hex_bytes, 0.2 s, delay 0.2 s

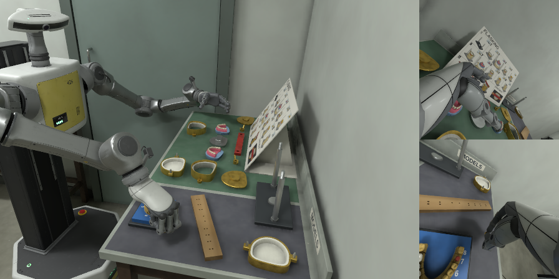R -98 544 557, 0 100 0, 84 0 -54, 0, tips 18 43 123, 19 62 124, 7 47 74, -11 44 66. L 39 448 1233, 5 8 -100, -100 1 -4, 104, tips 9 10 133, 25 -112 135, 7 -113 135, -11 -113 131. Camera 587, 2 45 89, 100 -4 0

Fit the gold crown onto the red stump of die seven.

86D7837DC8007FA4C0FFF8008008008008008008008008008008008008008007FF800800800000800800800800800800800800800800800800
